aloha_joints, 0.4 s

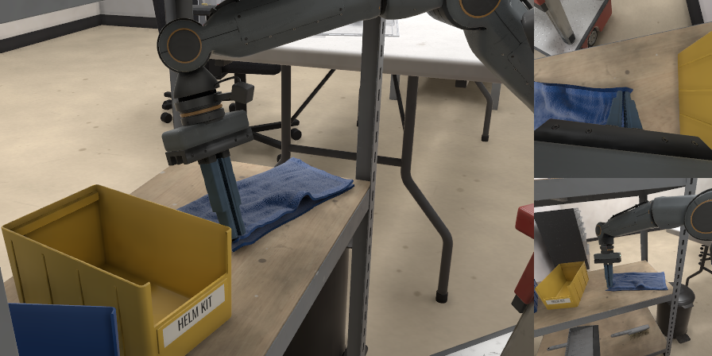R joints -76 37 67 15 87 53, 273 653 593, -29 -12 -95, -36 93 0, 5. Torso joints 128. Camera -504 953 1039, 83 -38 -40, -42 -91 -1
[-1.329, 0.654, 1.166, 0.257, 1.513, 0.919, 0.04, 0.128]

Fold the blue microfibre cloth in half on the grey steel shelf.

[-1.327, 0.653, 1.174, 0.262, 1.503, 0.913, 0.15, 0.128]
